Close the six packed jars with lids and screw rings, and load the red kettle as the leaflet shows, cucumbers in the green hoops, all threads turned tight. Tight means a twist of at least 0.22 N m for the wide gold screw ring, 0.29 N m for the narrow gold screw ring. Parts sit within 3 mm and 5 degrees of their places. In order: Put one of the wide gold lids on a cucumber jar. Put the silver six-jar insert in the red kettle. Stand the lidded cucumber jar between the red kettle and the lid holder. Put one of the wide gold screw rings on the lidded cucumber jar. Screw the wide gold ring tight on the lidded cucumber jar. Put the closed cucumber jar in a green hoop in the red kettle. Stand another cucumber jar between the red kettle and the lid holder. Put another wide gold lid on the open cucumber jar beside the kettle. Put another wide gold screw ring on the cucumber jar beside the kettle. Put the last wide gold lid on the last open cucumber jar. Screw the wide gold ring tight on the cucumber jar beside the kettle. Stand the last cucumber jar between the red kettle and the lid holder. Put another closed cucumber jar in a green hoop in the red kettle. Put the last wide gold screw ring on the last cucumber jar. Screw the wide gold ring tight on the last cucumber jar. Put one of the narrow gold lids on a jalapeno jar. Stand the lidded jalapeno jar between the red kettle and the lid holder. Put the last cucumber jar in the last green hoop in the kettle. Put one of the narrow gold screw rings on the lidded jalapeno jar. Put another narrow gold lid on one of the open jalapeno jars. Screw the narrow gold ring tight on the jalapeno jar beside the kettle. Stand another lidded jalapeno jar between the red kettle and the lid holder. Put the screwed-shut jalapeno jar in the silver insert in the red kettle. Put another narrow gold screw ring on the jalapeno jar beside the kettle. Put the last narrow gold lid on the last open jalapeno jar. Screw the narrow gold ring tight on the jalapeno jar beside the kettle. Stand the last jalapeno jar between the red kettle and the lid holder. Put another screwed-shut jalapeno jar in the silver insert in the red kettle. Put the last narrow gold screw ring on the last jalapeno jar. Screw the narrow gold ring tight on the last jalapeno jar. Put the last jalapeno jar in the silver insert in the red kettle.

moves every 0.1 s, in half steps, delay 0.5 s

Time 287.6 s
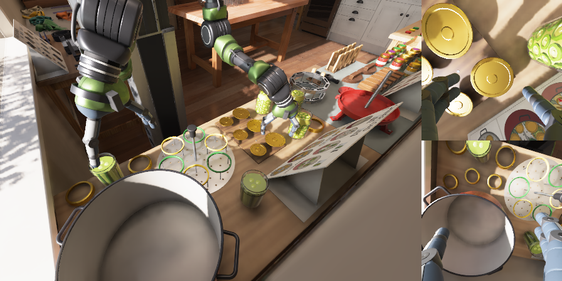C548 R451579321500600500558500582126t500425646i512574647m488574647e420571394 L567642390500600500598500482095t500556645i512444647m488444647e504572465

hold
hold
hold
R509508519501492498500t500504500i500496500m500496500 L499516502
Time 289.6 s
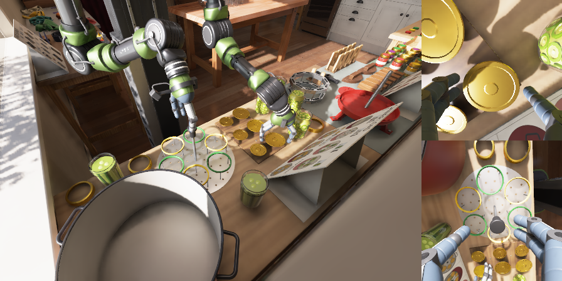C548 R480602364499600500446500584065t500459645i512541647m488541647e395570411 L567652390499600500598501481096t500557646i512444647m488444647e506572463

R499502502t500503500i500498500m500498500 Lt500496500i500504500m500504500
R499514502 Lt500493500
R500530500t500501500i500499500m500499500 Lt500497500i500502500m500502500
R500548500t500499500 Lt500498500i500503500m500503500
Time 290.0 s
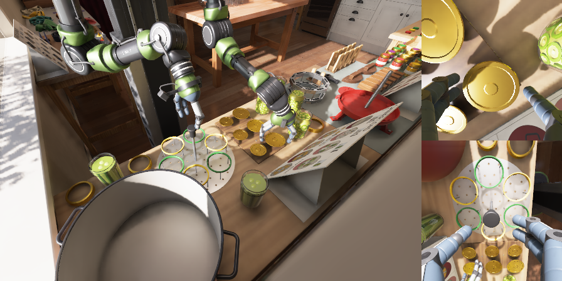C548 R482604368499600500440500580061t500461645i512539647m488539647e394570410 L567652390499600500598501481096t500557646i512444647m488444647e506572463

R500560500t500499500 Lt500495500i500505500m500505500
R497558500i500499500 Lt500495500
R497548500 Lt500495500i500505500m500505500
R497534500 Lt500498500i500502500m500502500
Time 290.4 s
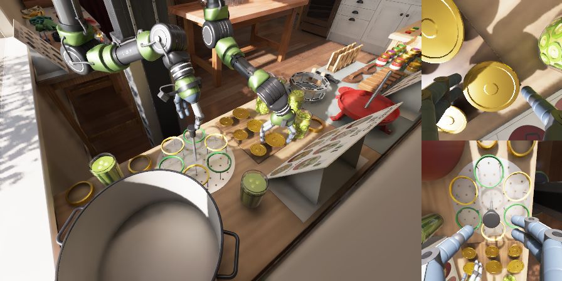C548 R482605368499600500440500580056t500464645i512537647m488537647e393570410 L567652390499600500598501481089t500553646i512447647m488447647e506572463

R499524502
hold
hold
hold
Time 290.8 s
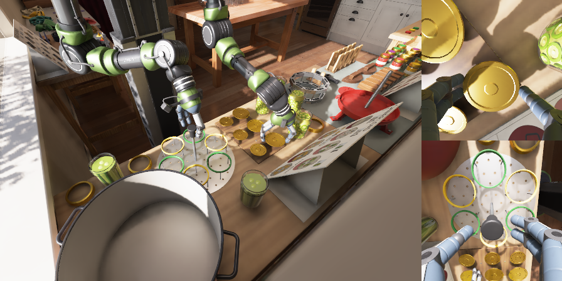C548 R483615367499600500440499580056t500463645i512537647m488536647e392569411 L567652390499600500598501481082t500550646i512451647m488451647e506572463

hold
Rt500505500i500495500m500495500
hold
Rt500505500i500495500m500495500
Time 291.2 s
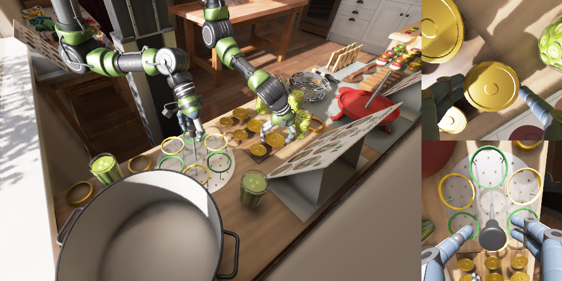C548 R483619367499600500440499580056t500463645i512536647m488536647e392569411 L567652390499600500598501481081t500549646i512451647m488451647e506572463

Rt500505500i500495500m500495500
Rt500505500i500495500m500495500
Rt500505500i500495500m500495500
Rt500505500i500495500m500495500
